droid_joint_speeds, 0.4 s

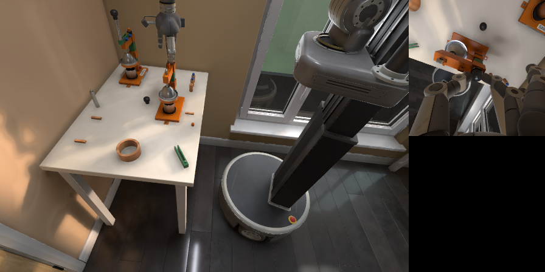R joints -16 46 -20 91 6 54 28, 664 24 1020, 0 1 -100, 58 -81 0, 20, tips 0 -23 175, 30 109 168, 0 20 177, -30 110 168. Torso joints 914. Base. Camera 254 767 1426, 18 -65 -74, -93 -35 8

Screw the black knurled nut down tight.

[-0.33, 0.12, -0.49, 0.00, 0.44, 0.14, 1.60, 0.97, 0.000, 0.000, 0.000, 0.000, 0.000, 0.000, 0.000, 0.000, 0.000, 0.000, 0.000, 0.000, 0.000, 0.000, 0.000, 0.000]
